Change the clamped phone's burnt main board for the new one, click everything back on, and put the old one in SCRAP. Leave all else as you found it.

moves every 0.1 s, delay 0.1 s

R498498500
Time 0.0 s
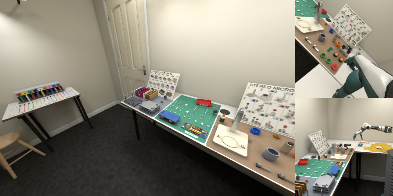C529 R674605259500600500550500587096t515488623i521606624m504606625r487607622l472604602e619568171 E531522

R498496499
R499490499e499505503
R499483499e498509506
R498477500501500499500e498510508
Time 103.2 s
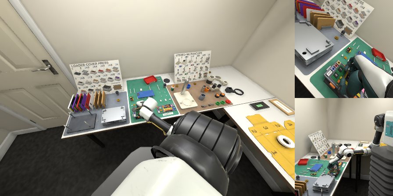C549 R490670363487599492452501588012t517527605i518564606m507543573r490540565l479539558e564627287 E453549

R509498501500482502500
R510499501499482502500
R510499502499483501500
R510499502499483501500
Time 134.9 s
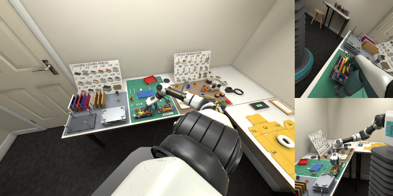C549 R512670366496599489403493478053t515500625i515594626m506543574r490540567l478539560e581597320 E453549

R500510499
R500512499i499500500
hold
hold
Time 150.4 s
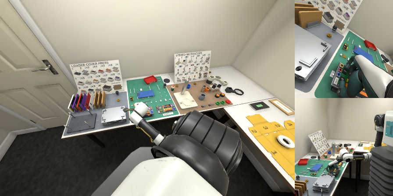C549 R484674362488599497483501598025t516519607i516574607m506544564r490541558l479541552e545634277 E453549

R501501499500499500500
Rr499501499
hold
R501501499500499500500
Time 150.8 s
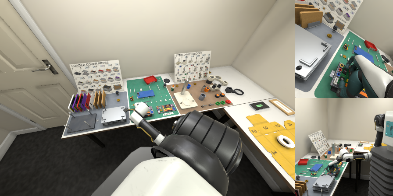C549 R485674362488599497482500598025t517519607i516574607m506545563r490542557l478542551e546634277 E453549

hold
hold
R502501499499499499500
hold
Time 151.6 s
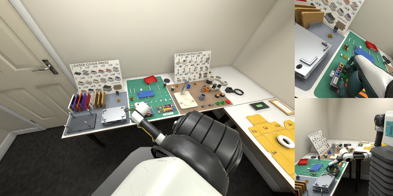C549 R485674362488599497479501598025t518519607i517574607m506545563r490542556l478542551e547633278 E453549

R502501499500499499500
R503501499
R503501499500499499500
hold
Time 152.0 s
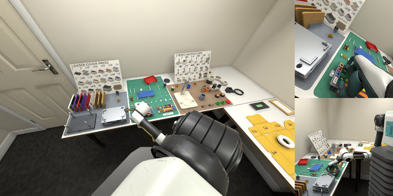C549 R485674362488599497478501598025t518519607i517574607m506545563r490542556l478542551e548633278 E453549

hold
hold
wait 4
R501501499500499500500
hold
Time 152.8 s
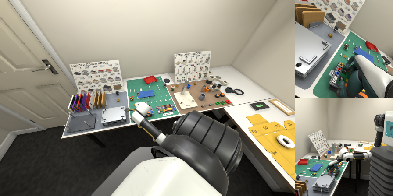C549 R486674362489599497478501598025t517519607i517574607m506545563r490542556l478542551e548633278 E453549

hold
R501501499
R502501499
R502501499500499500500
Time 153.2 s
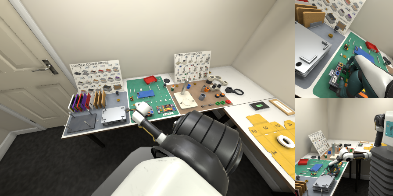C549 R486674362488599497477500597025t517519607i517574607m506545563r490542556l478542551e548633278 E453549

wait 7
Rt499503499i500496499
R499499499t499500500i500499500
Rt500498500i500502500
Rt500497501
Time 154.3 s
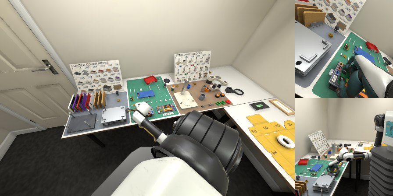C549 R486674362488599497476501597026t516519606i516574607m506545563r490542556l478542551e549633278 E453549

Ri500502500
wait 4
Rt500497500
R499498499t499497501
R499496499
R499494499t500497500
R499492499t501499500i500501500m500499502r500499502l500499501
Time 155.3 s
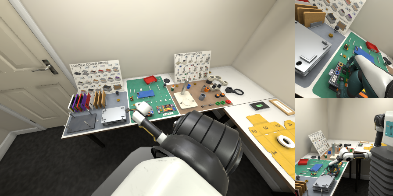C549 R486673362488599496476501597030t516516608i516576607m506545563r490542556l478542551e549633278 E453549

R500493500t500501499m500499506r500497503
Rr500499506l501498505
Rm500500506r500500504l500500504
R499499499m500500506r500499503l500499503
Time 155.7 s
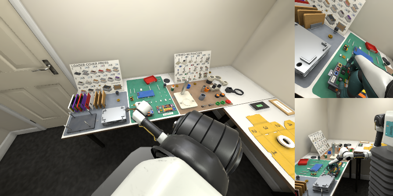C549 R486672362488599497476500597029t516517607i516577607m506544568r490540561l478540555e549633279 E453549

Rr500500502l500500502
R499498499t501505500i500495500m500500503r500500504l501499503
R501496500500496500500
R504494500500491500500i500495500
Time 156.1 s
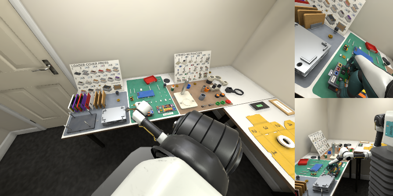C549 R486672362488599497476501597025t516519607i516574607m506544574r490540565l478539558e549633279 E453549

R507495501500486501500t500503500i500496501l500500501
R509497501499484501500
R509498501499483501500i500498500
R509498501499483502500t500499499
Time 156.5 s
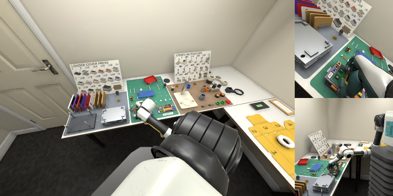C549 R489670362488599494458501591019t517523607i517570608m506544574r490540566l478539560e558630284 E453549

R509499501500483502500t501503499i501496498m500500499r500500499l501500499
R509499501500482502500t500501500i500500499m499500500r500501500l501500500
R508499501500482501500i500501500
R509499501499483501500m500500501
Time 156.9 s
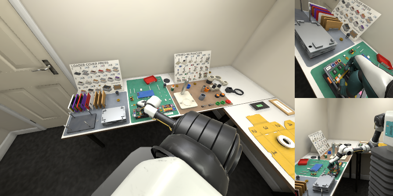C549 R493671363488599490435500576017t517524606i517569607m506544574r490541566l479539560e573620294 E453549

R508499502499483501500
R509499502499482501500
R508499501499482502500
R508498501499483502500
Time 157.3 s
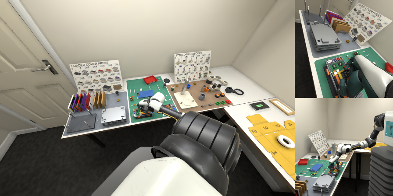C549 R496671363489599487420500560017t517524606i517569607m506544574r490541566l479539560e578614300 E453549

R508499501500483502500
R509499501500483501500
R509499501499482501500
R508498501499482501500
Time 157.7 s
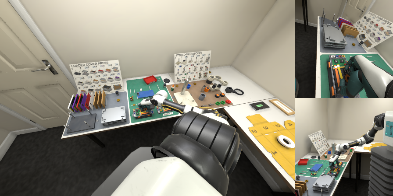C549 R500671364491598484408498540017t517524606i517569607m506544574r490541566l479539560e582606308 E453549

R508498501499482502500
R508498501500483502500
R508498501500483501500
R508499500500482501500
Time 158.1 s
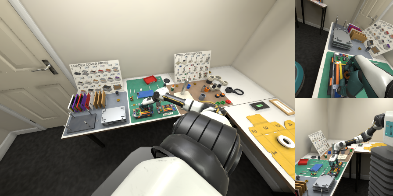C549 R504671364493598481401496516017t517524606i517569607m506544574r490541566l479539560e582601314 E453549

R508499500499482501500
R508499500499483501500
R507498501499484501500
R506498501500486501500
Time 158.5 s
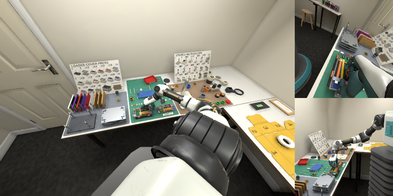C549 R507671365496598479400495492017t517524606i517569607m506544574r490541566l479539560e578602317 E453549

R505498500500490501500
R503499499500494500500
R501499499
R500499499500499500500
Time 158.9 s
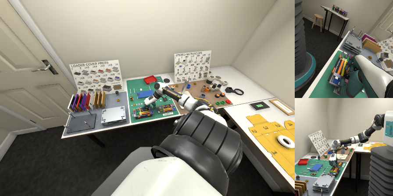C549 R509671365498598479402493480017t517524606i517569607m506544574r490541566l479539560e575603319 E453549

hold
hold
hold
R498502499
R498505498
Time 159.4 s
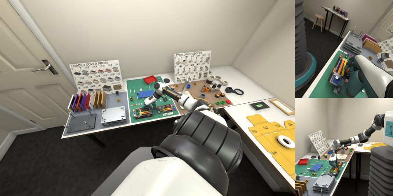C549 R509671365498598479402493479017t517524606i517569607m506544574r490541566l479539560e574603319 E453549

R497505497
R497503498
hold
R497499498
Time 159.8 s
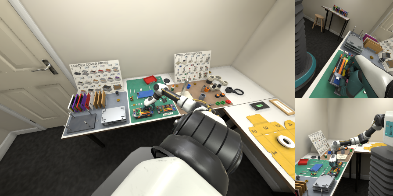C549 R508673365498598479402493479017t517524606i517569607m506544574r490541566l479539560e573605318 E453549

hold
R498499498
hold
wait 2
R502496498t501501500
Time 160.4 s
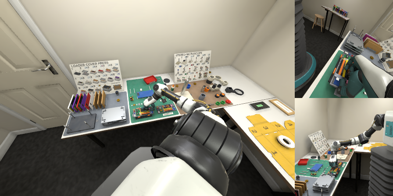C549 R508673364498598479402493480017t517524606i517569607m506544574r490541566l479539560e572606318 E453549

R505494496
R507494493
R507497490
R504500492
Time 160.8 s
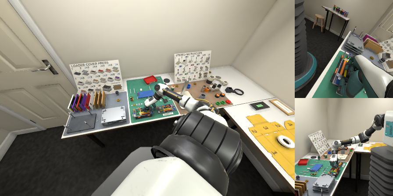C549 R510672363498598479402493480017t517525606i517569607m506544574r490541566l479539560e576603318 E453549

R502503496
R498503498
R496501498
R495499499
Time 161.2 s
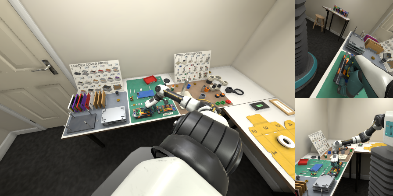C549 R511673361498598479402493480017t517525606i517569607m506544574r490541566l479539560e577603317 E453549

R495499499
R495499499
R496498499
hold
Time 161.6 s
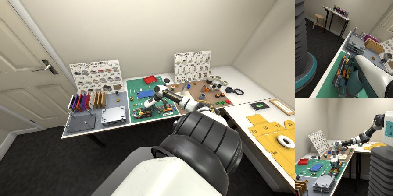C549 R509673361498598478402493480017t517525606i517569607m506544574r490541566l479539560e576604317 E453549

hold
Rt499500500
hold
R499499499
R500497499
R501494499
R497492500500500498500
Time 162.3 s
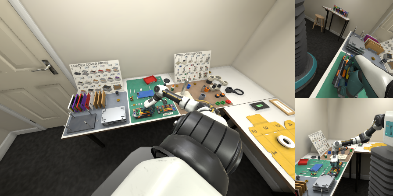C549 R509673361498598479402493480017t517524607i517569607m506544574r490541566l479539560e576604317 E453549

R488493499500499497500
R481495498501499496500
R480497498501499496500
R485498498501499496500
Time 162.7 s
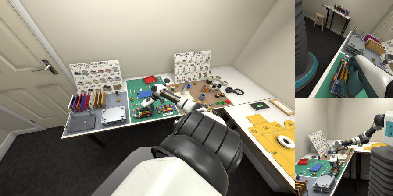C549 R504671360502598479402497479017t517524607i517569607m506544574r490541566l479539560e574606317 E453549

R490499499
R495499499500500498500
hold
R499498499
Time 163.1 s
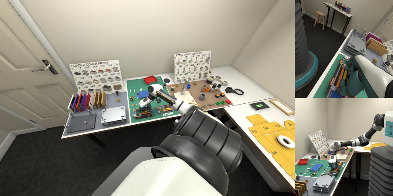C549 R501671360505598480402501478017t517524607i517569607m506544574r490541566l479539560e569610316 E453549

hold
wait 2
R498502496
R497505494
R497506494
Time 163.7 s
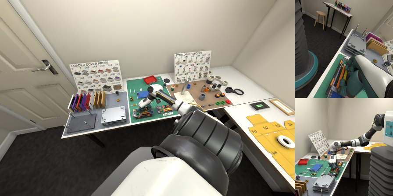C549 R501671360505598480402501478017t517524607i517569607m506544574r490541566l479539560e568610315 E453549

R498504497
R500503499
R500503499
R500503499
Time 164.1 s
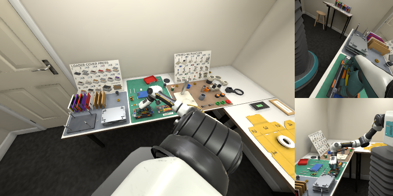C549 R500673359505598480402501478017t517525606i517569607m506544574r490541566l479539560e567612314 E453549

R500504499
Rt500500501
hold
R499504499t500499501i499500501
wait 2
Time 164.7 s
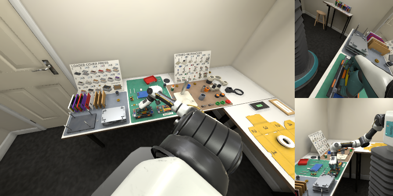C549 R500673359506598480402501478017t517524606i517569607m506544574r490541566l479539560e567612315 E453549

R500501498t500499502i499501502
R500498498
R500494499
R500491499
R499491499t500500499
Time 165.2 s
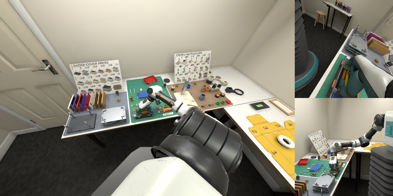C549 R501673359506598480402501478018t517524607i517570609m506544574r490541566l479539560e568612314 E453549

Ri500500499
hold
hold
hold
R497493503501500500500t500499500i500501500
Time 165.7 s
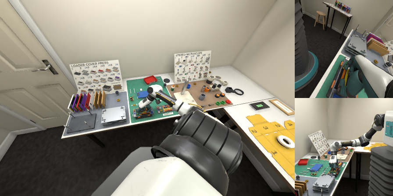C549 R500671359505598480402501478018t517524606i517570608m506544574r490541566l479539560e569611315 E453549

R494489509
R487490521503500501500
R481496531503500501500
R476501537504500501500
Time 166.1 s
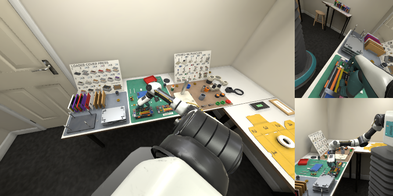C549 R497668365504598482402500478019t517523606i517571608m506544574r490541566l479539560e565611317 E453549

R476505537504500500500
R482513527
R489519515502500500500
R496522505
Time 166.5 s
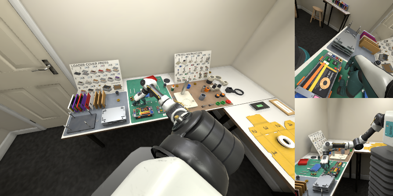C549 R489672377504599485402501478019t517523606i517571608m506544574r490541566l479539560e547614322 E453549

R499519501
R501514499
R500507499
R500503499
